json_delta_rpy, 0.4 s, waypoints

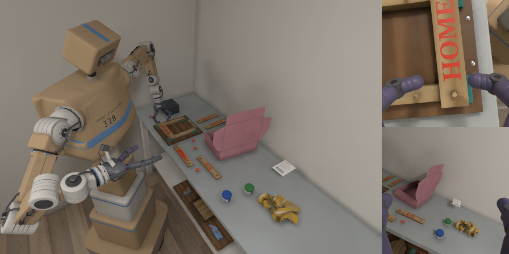R 370 -260 487, 51 86 -7, 83 -46 33, 126, tips 0 -74 146, 0 74 147. L 141 452 71, 30 -28 -91, -71 -70 -2, 49, tips 0 34 131, 0 -32 132. Base. Camera 655 -760 1030, -20 77 -61, 96 27 3

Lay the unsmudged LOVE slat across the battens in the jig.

{"right": {"position": {"x": 0.4, "y": -0.8, "z": -0.4}, "rotation": {"roll": 0.0, "pitch": -0.1, "yaw": 0.0}}, "left": {"position": {"x": 24.3, "y": 26.2, "z": 41.4}, "rotation": {"roll": 18.7, "pitch": 1.8, "yaw": -23.1}, "thumb": {"thumb_x": 0.0, "thumb_y": 0.4, "thumb_z": -0.4}, "index": {"index_x": 0.0, "index_y": 0.3, "index_z": -0.1}}}
